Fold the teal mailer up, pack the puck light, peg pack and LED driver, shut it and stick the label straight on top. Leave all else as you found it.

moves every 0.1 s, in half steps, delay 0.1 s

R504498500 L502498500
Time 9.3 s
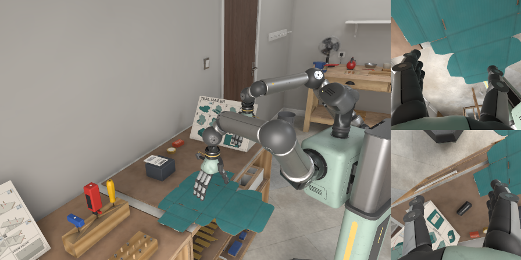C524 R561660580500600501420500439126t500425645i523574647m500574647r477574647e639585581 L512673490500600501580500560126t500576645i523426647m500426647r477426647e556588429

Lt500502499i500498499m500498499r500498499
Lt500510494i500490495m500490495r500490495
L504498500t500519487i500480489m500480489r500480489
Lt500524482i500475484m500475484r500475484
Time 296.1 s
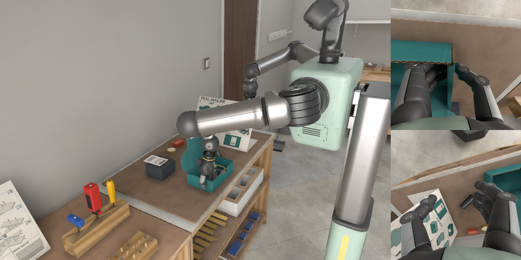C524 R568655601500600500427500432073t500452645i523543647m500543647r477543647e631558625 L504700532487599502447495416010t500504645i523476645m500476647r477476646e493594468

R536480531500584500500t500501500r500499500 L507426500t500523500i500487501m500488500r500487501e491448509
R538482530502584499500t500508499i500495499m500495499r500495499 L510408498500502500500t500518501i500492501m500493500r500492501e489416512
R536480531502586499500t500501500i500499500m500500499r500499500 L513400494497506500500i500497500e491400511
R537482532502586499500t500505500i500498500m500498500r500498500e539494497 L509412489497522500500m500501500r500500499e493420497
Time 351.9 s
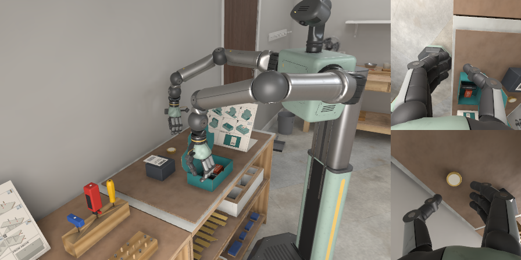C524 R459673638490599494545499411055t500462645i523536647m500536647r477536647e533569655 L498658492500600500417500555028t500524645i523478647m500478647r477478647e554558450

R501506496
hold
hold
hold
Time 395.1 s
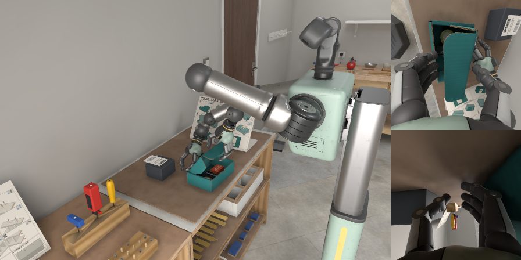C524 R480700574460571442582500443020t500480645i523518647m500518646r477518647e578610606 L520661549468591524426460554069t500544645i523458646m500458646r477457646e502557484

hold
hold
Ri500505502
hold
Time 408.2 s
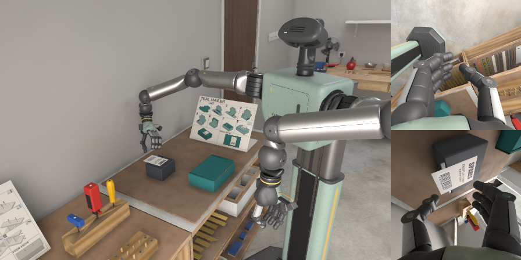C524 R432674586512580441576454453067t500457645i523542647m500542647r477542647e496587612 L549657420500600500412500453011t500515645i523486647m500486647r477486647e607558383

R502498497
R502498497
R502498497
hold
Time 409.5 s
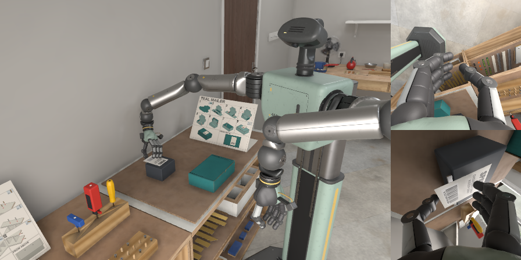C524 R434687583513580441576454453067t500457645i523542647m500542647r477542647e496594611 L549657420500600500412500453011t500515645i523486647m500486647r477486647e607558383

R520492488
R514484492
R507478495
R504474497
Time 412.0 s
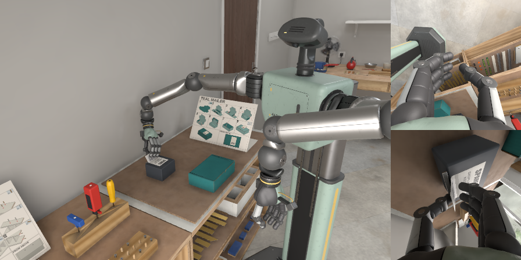C524 R433683583512580441576454453009t500487643i523514645m500514646r477514646e497592612 L549657420500600500412500453011t500515645i523486647m500486647r477486647e607558383

R502498501t500500501i500501500m500500501r500500501
Rt500497502i500502501
hold
Rm500502500
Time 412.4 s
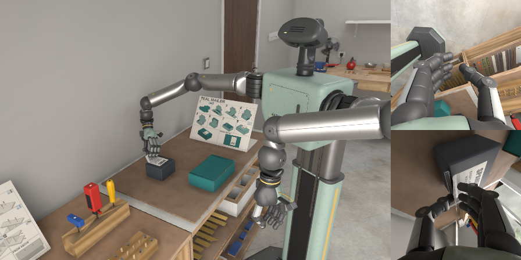C524 R433683583512580441576454453007t500488643i523513645m500513646r477513646e496592611 L549657420500600500412500453011t500515645i523486647m500486647r477486647e607558383

Rr500501500
Rt500519492i500497500m500483492r500497500
hold
Rm500484492
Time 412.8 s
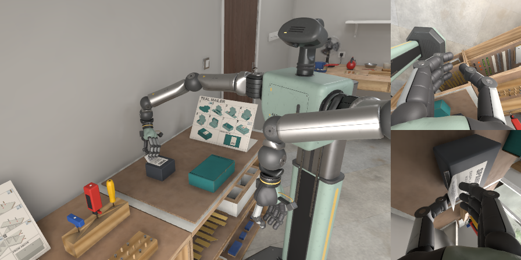C524 R433683583512580441576454453007t500487644i523514647m500512645r477514647e496592611 L549657420500600500412500453011t500515645i523486647m500486647r477486647e607558383

Rt500515492m500484491
Rt500521488
hold
hold
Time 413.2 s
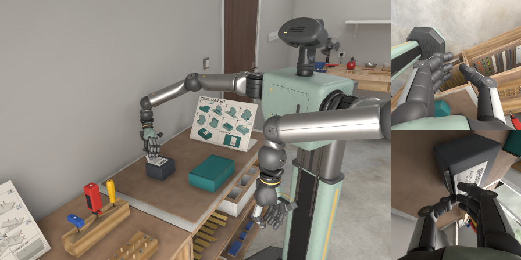C524 R433683583512580441576454453000t500495642i523512646m500507643r477511647e496592611 L549657420500600500412500453011t500515645i523486647m500486647r477486647e607558383

Rt500517489m500481490
hold
Rt500516490
hold
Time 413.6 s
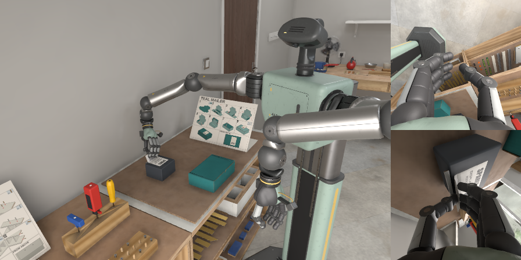C524 R433683583512580441576454453000t500497641i523512646m500509643r477511647e496592611 L549657420500600500412500453011t500515645i523486647m500486647r477486647e607558383

hold
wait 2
R506496501
hold
hold
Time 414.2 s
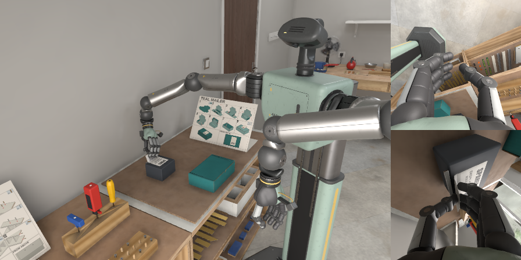C524 R433683583512580441576454453000t500497641i523512646m500509643r477511647e496592611 L549657420500600500412500453011t500515645i523486647m500486647r477486647e607558383

hold
R507484499
R511470497
R515460494
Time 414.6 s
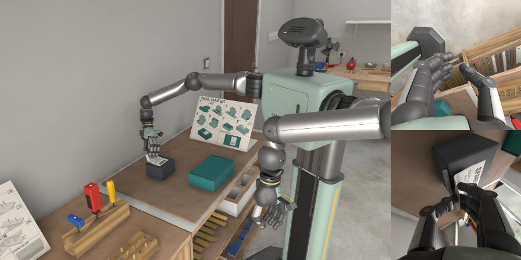C524 R433681583512580441576454453000t500497641i523512646m500509644r477511647e497591612 L549657420500600500412500453011t500515645i523486647m500486647r477486647e607558383

R517458494
R517454491
R516450488
R516446488
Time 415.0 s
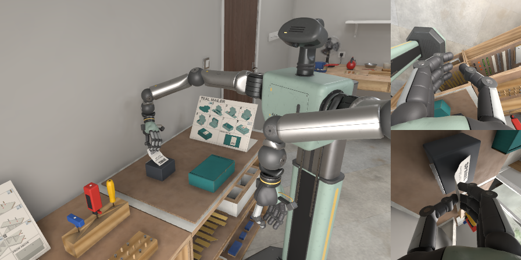C524 R436672582512580441576454453000t500497641i523512646m500509644r477511647e500587617 L549657420500600500412500453011t500515645i523486647m500486647r477486647e607558383

R518442489
R517438491
R514436492500500500500
R513442493e507480504
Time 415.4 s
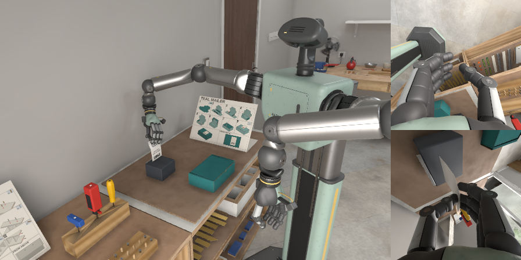C524 R439658580511580441576455453000t500497641i523512646m500509644r477511647e505582623 L549657420500600500412500453011t500515645i523486647m500486647r477486647e607558383

R510452494e502482501
R506472497e498486499
Re495498497
hold
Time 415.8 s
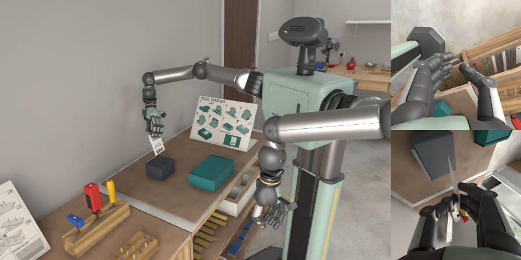C524 R440652579512580441576455453000t500497641i523512646m500509644r477511647e506580624 L549658420500600500412500453011t500515645i523486647m500486647r477486647e607558383

hold
R523492451497508498500
R543488403491516495500
R553484385489520496500
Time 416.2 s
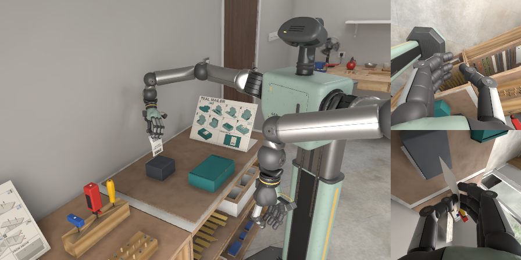C524 R443652572510579439573452451000t500497641i523512646m500509644r477511647e508581626 L549658420500600500412500453011t500515645i523486647m500486647r477486647e607558383

R550484386489520496500
R549484383489522496500
R549486385487522495500
R549488388488520493500
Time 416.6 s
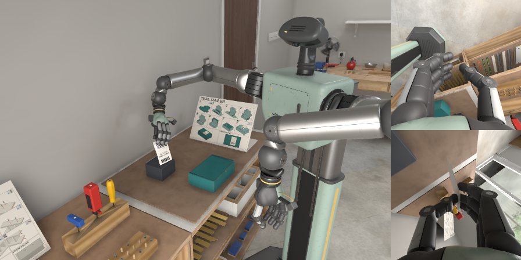C524 R453649547503574432563446444000t500497641i523512646m500509644r477511647e516585634 L549657420500600500412500453011t500515645i523486647m500486647r477486647e607558383

R550488386490520494500
R550490383489522496500
R549492385487520495500e476492482
R551494384487520495500e467490470
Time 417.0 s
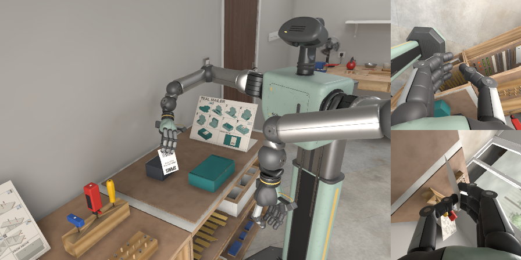C524 R463647522495568427551439440000t500497641i523512646m500509644r477511647e515586633 L549657420500600500412500453011t500515645i523486647m500486647r477486647e607558383

R550494386489522496500e457488462
R551496384487522495500e448490446
R549494383487520495500
R551498384490520494500
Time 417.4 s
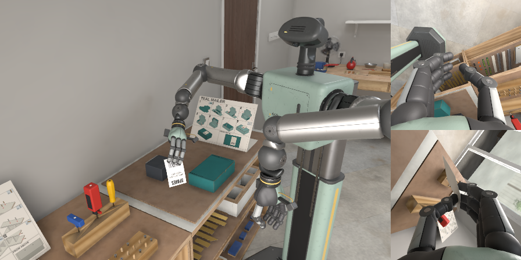C524 R473646497486562423539432438000t500497641i523512646m500509644r477511647e506583625 L549657420500600500412500453011t500515645i523486647m500486647r477486647e607558383

R548496394490520494500
R534496432492512498500
hold
hold
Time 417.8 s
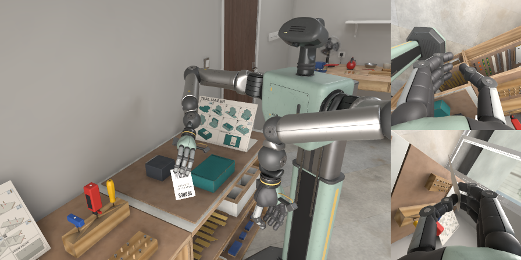C524 R480645478480558421530427438000t500497641i523512646m500509644r477511647e495583609 L549658420500600500412500453011t500515645i523486647m500486647r477486647e607558383

hold
R502500501
R501500498
R499500497
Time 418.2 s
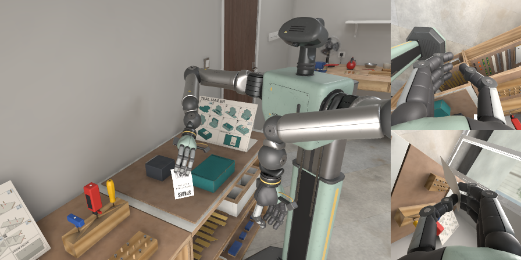C524 R480645479480558421531427439000t500497641i523512646m500509644r477511647e495583609 L549657420500600500412500453011t500515645i523486647m500486647r477486647e607558383

R498500499
R500500500
hold
hold
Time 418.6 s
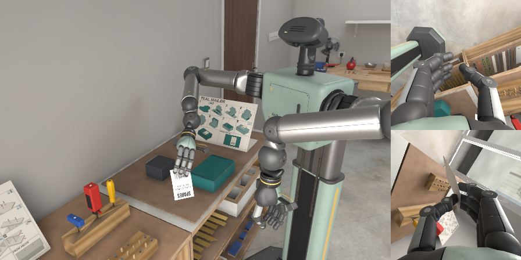C524 R480646478480558421531427439000t500497641i523512646m500509644r477511647e495583609 L549658420500600500412500453011t500515645i523486647m500486647r477486647e607558383

hold
hold
B500502496
B499505490
B498508485
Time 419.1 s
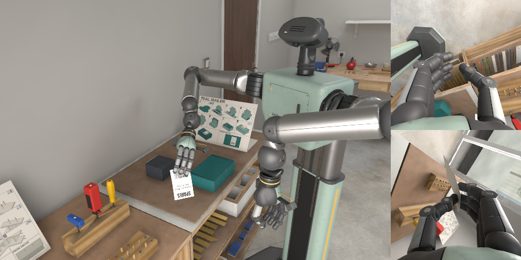C524 R480646479479558421530427439000t500497641i523512646m500509644r477511647e495583609 L549657420500600500411500454011t500515645i523486647m500486647r477486647e606558383

B498510480
B498512475
B498515470
B497517465
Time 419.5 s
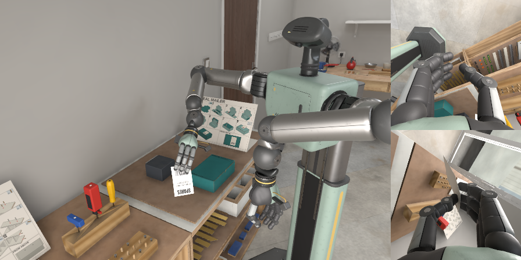C524 R480646485474558423526427437000t500497641i523512646m500509644r477511647e503583613 L545657421500600500408500460011t500515645i523486647m500486647r477486647e601558380

B497520459
R504498500 B496521456
B496524451
B496526447
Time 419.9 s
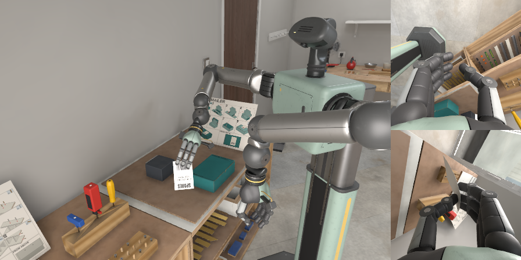C524 R482646495464558427518427434000t500497641i523512646m500509644r477511647e520583619 L538658424500600500404500472011t500515645i523486647m500486647r477486647e589558376

B496528443
B496529440
B496532435
B495534432
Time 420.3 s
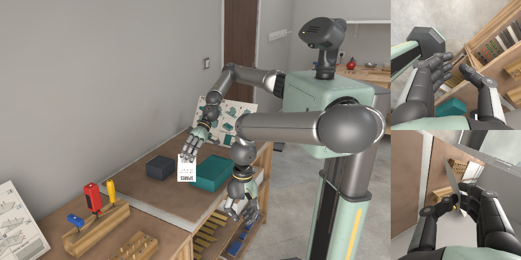C524 R487646509452558434506427432000t500497641i523512646m500509644r477511647e545583624 L529657428500600500401500490011t500515645i523486647m500486647r477486647e571558373

B495535429
B495536427
B495538422
B495538422
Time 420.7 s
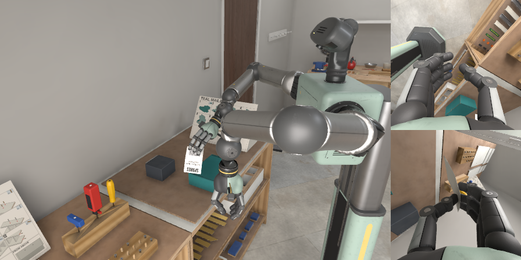C524 R496646524438558447490427432000t500497641i523512646m500509644r477511647e578583623 L520657436500600500401500512011t500515645i523486647m500486647r477486647e549558373

B495540419
B495541417
B495541417
B495542416
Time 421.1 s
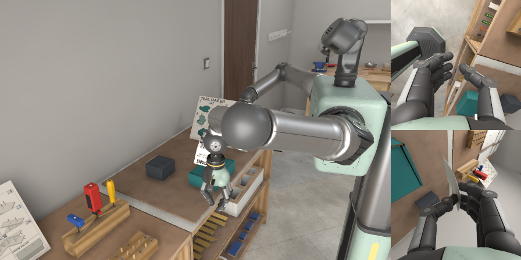C524 R510646539427558464474427437000t500497641i523512646m500509644r477511647e613583615 L511657448500600500407500536011t500515645i523486647m500486647r477486647e524558379

B495541417
B495542414
B495542413
B495542416
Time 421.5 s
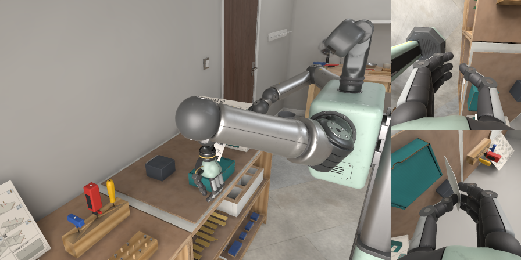C524 R528646550420558484458427446000t500497641i523512646m500509644r477511647e647583596 L505657462500600500419500559011t500515645i523486647m500486647r477486647e500558392

B495542416
B495541416
B495540417
B495539420
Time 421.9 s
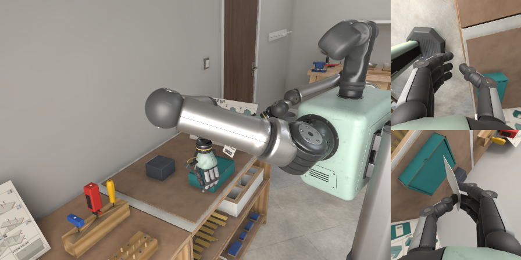C524 R547646555418558505446427458000t500497641i523512646m500509644r477511647e675583570 L503657476500600500437500578011t500515645i523486647m500486647r477486647e480558410

B495538423
B495537425
B495537426
B496535429
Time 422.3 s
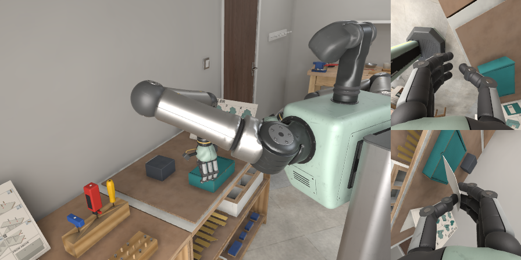C524 R567646556422558524438427472000t500497641i523512646m500509644r477511647e694583540 L505657490500600500457500590011t500515645i523486647m500486647r477486647e467558431

B496532434
B496532435
B495530439
B496528443
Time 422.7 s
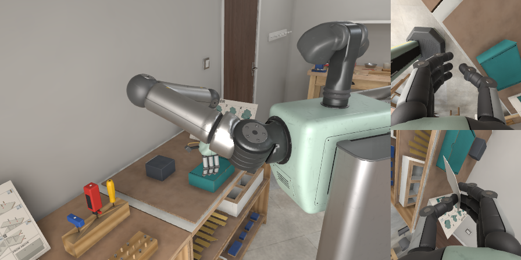C524 R582646554428558539433427485000t500497641i523512646m500509644r477511647e704583511 L509658501500600500476500597011t500515645i523486647m500486647r477486647e459558451

B496525448
B496524451
B496522456
B497519461
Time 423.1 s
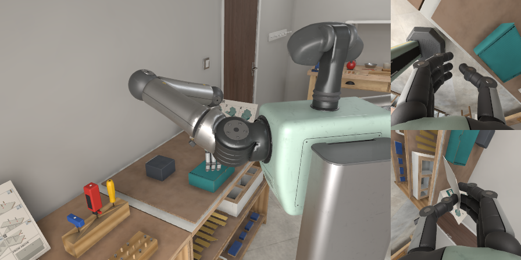C524 R594646549435558550432427496000t500497641i523512646m500509644r477511647e708583486 L513657508500600500492500600011t500515645i523486647m500486647r477486647e457558468

B498517466
B498514471
B498512476
B498509482
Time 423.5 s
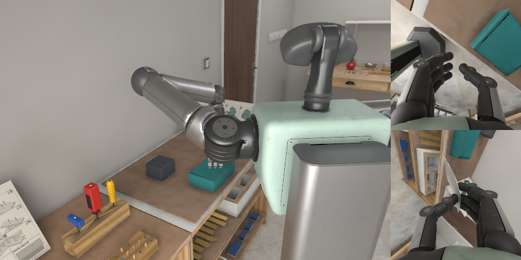C524 R601646545441558556432427503000t500497641i523512646m500509644r477511647e708583471 L517658513500600500502500600011t500515645i523486647m500486647r477486647e456558480

B499506486
B499504491
hold
hold
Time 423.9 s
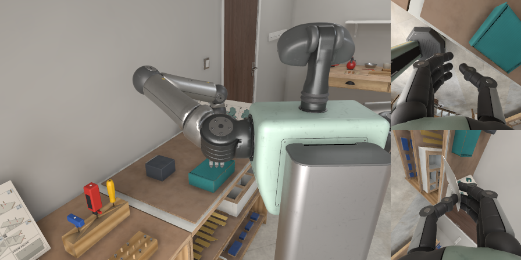C524 R604646544443558558432427505000t500497641i523512646m500509644r477511647e708583464 L518657514500600500506500600011t500515645i523486647m500486647r477486647e457558484

hold
R452504509500508504500 L471508531504472502500
R405508521500516510500 L442520564506442504500
R381512525500518510500e419514608 L426526578508432504500
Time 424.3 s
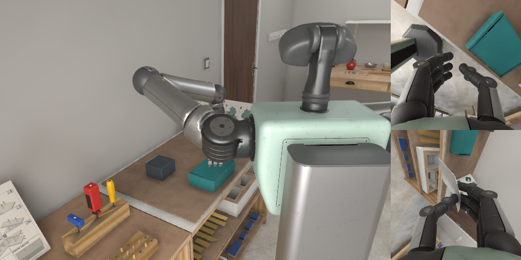C524 R598646545444556560434425508000t500497641i523512646m500509644r477511647e706584468 L514658519499600502491498600012t500515645i523486647m500486647r477486647e456559484

R381510527500520510500e407516603 L426526578508432504500
R389508523500520510500e401520591 L432522572508432504500
R391508519502518512500e394524581 L434520570510432504500
R391510521502518512500e386526573 L434520574510432506500
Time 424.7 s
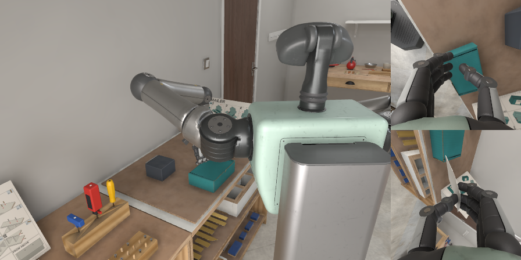C524 R572649552449552568442421517000t500497641i523512646m500509644r477511647e687587490 L498665537495600505442493581012t500515645i523486647m500486647r477486647e454564484

R393516523500516510500e386534559 L440518570508438506500
R391522523500514508500e385542549 L463512543506460504500
R393526523500514506500e383542539
R393526521502512508500e383540527 L502496498
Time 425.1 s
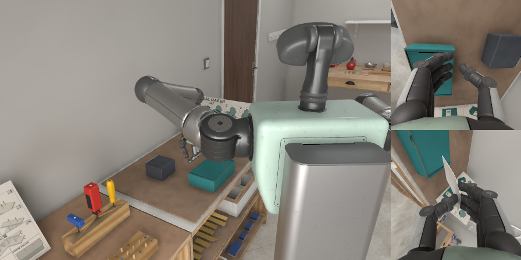C524 R548654558453549574450417523000t500497641i523512646m500509644r477511647e662594503 L487668549490599506417488554012t500515645i523486647m500486647r477486647e457568488

R395524521502512508500e382542515
R395526523500512506500e384542507 L504496496
R405524523500512506500e388538497
R440514512
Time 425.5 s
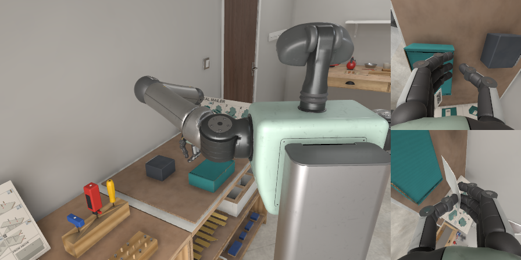C524 R522660564459546579457414528000t500497641i523512646m500509644r477511647e630606507 L487668549490599507417488554012t500515645i523486647m500486647r477486647e456568488

R484504502 L502498498
R506498500
hold
hold
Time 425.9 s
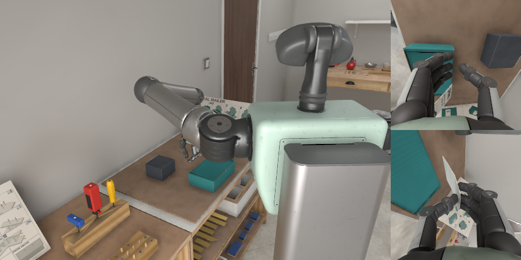C524 R519661565459545579458414528000t500497641i523512646m500509644r477511647e627606507 L487668549490599507417488555012t500515645i523486647m500486647r477486647e456568488

hold
R502498498 L500500500
R504496496
R506496496
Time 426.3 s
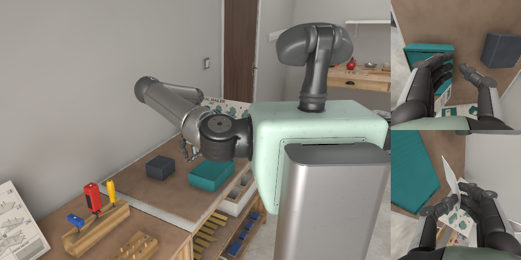C524 R519661565459545579458414528000t500497641i523512646m500509644r477511647e627606507 L487668549490599507417488555012t500515645i523486647m500486647r477486647e457568488

hold
hold
hold
R498518504502498500500 L502502504
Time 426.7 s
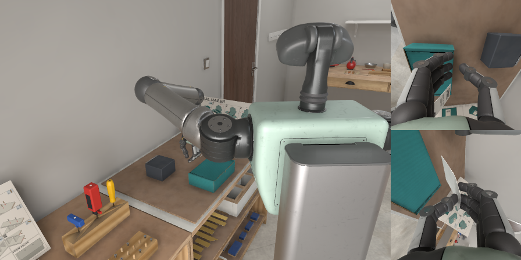C524 R520661565459545579458414528000t500497641i523512646m500509644r477511647e628606507 L487668549490599507417488555012t500515645i523486647m500486647r477486647e457568488

R494538508506496498500 L504506512
R494546508506496496500 L504508514
R498542506506496496500e476504497 L504508514
R506536500502496496500e486504498 L504506512
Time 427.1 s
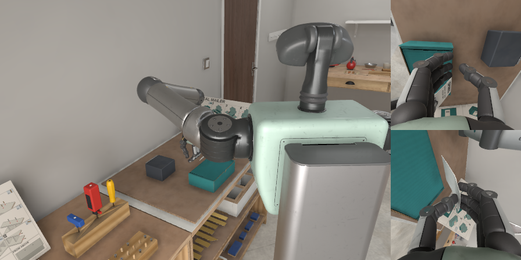C524 R518669567458544580455414524000t500497641i523512646m500509644r477511647e625607506 L488670552490599506417488555012t500515645i523486647m500486647r477486647e458569490

R512530492498498494500e494508498 L506506514
R518528487496500490500 L506506514
R520526485494500490500 L508506516
R518524485494502490500 L517508522
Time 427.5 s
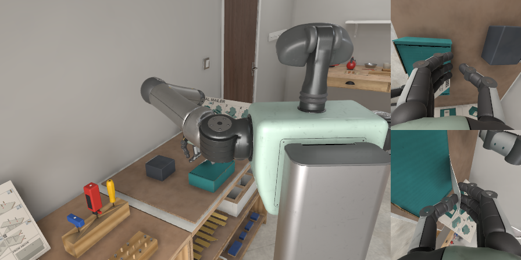C524 R521676566460547578450417524000t500497641i523512646m500509644r477511647e623608506 L489672555490599507417488555012t500515645i523486647m500486647r477486647e461570492

R518526487494502490500 L525510529
R516528490494500490500 L531512533
R516528490494500490500 L533512535
R510516492 L535510537
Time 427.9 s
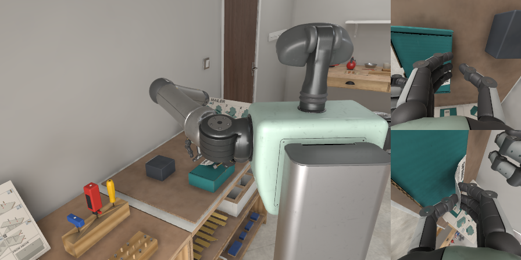C524 R524683563464554576444422529000t500497641i523512646m500509644r477511647e624612505 L494675562490599506417488555012t500515645i523486647m500486647r477486647e468572497

R504502496500500498500 L535512535
L533514531e553514529
L531518523
L529522517
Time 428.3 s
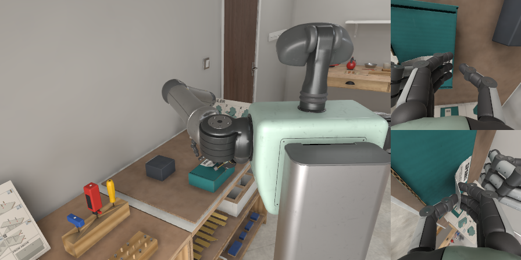C524 R525684563465555576443424529000t500497641i523512646m500509644r477511647e624613505 L501678570490599506417488555012t500515645i523486647m500486647r477486647e478575504

R502498498 L526526507
L516516502
hold
hold
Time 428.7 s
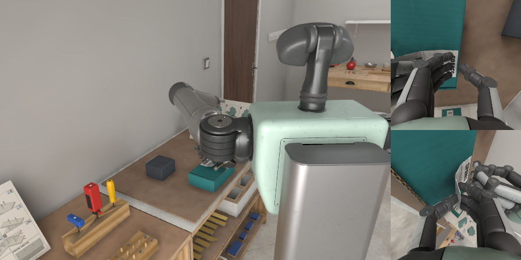C524 R525684563465555576443424529000t500497641i523512646m500509644r477511647e624613505 L505683572490599506417488555012t500515645i523486647m500486647r477486647e484579506

hold
hold
hold
R504496498 L504496496
hold
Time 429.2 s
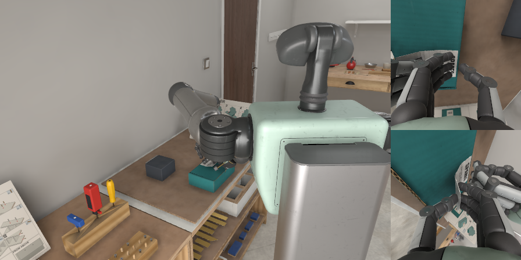C524 R525684563465555576443424529000t500497641i523512646m500509644r477511647e624613505 L505683572490599507417488555012t500515645i523486647m500486647r477486647e484579506

hold
hold
R506498496 L504500500
R508498494 L506502504
